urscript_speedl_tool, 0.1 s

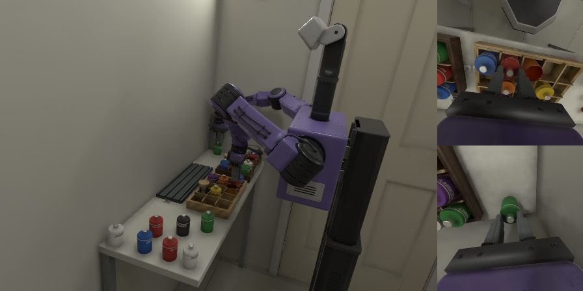R 53 604 1651, 4 99 10, -94 0 33, 30. L 129 594 1187, 0 100 0, -33 0 -94, 30. Base. Camera 677, 3 36 93, 100 -9 0

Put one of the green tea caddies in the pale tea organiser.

speedl(in_tool([0.000, 0.000, 0.000, 0.00, 0.00, 0.00]), a=5) # right
rq_move(231) # right
speedl(in_tool([-0.053, 0.096, -0.173, 0.00, 0.00, 0.00]), a=5) # left
rq_move(174) # left
set_base([0.000, 0.000, 0.00])
